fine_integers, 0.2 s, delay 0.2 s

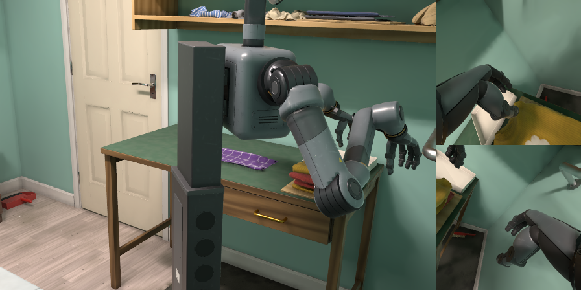R 495 -156 197, 9 3 -100, 94 33 10, 59, tips 17 9 124, 27 84 125, 6 85 125, -16 84 121. L 507 129 195, 14 2 -99, -99 -8 -14, 44, tips 17 -17 123, 26 -77 125, 6 -77 125, -15 -78 121. Base. Camera -451 -1188 637, 31 91 -29, 95 -31 3
49492,-15555,19688,17812,25122,1186,5877,1682,915,12358,2695,8417,12496,560,8469,12462,-1595,8449,12104,50682,12886,19537,-22277,20549,-1414,4394,1716,-1651,12350,2627,-7697,12495,560,-7692,12511,-1534,-7773,12113,0,0,0

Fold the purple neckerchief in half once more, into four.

49505,-15545,19671,17807,25117,1184,5915,1691,912,12356,2650,8440,12496,560,8487,12465,-1552,8472,12104,50654,12893,19551,-22278,20547,-1417,4370,1724,-1629,12350,2619,-7713,12495,560,-7700,12507,-1526,-7791,12115,-1,0,271
